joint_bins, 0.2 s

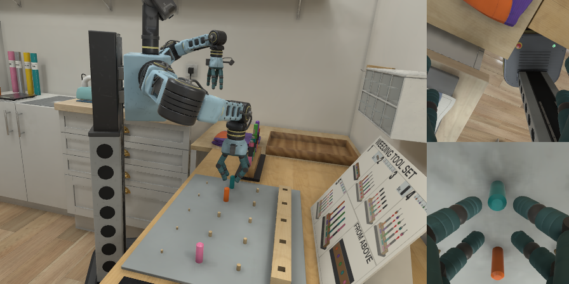R joints 71 86 -88 137 77 -79 77, 321 -291 62, 0 0 -100, 90 -43 0, 26, tips 19 -21 131, 19 21 131, -19 21 131, -19 -21 131. L joints 134 70 -107 121 -64 103 -38, 363 268 299, 0 0 -100, 0 -100 0, 112, tips 19 66 131, 19 -66 131, -19 -66 131, -19 66 131. Torso joints 623. Base. Camera 39 -1192 466, 22 93 -29, 98 -21 6

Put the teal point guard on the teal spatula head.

126 127 127 127 126 130 128 40 128 128 128 128 128 128 128 128 128 128 129 128 128 128 128 128 128 128 128 255 128 128 128 128 128 128 128 128 128 128 128 128 128 128 128 128
